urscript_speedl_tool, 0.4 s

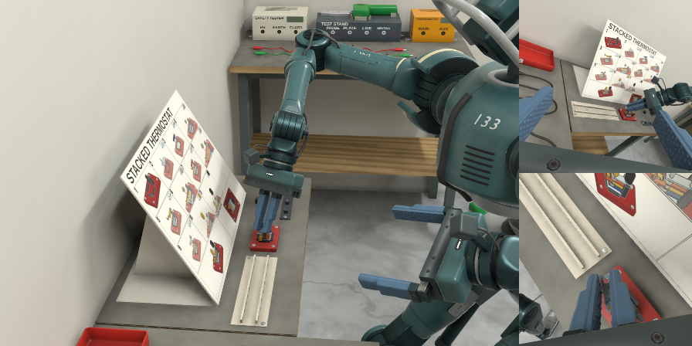R -9 699 1116, -27 87 -42, -84 0 54, 11. L 160 485 718, -78 23 58, 48 -37 79, 110. Base. Camera 754, -1 46 89, 100 2 0

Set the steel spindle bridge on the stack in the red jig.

speedl(in_tool([-0.049, 0.023, -0.034, 0.36, 0.01, -0.62]), a=5) # right
rq_move(233) # right
speedl(in_tool([0.000, 0.000, 0.000, 0.00, 0.00, 0.00]), a=5) # left
rq_move(0) # left
set_base([0.000, 0.000, 0.000])
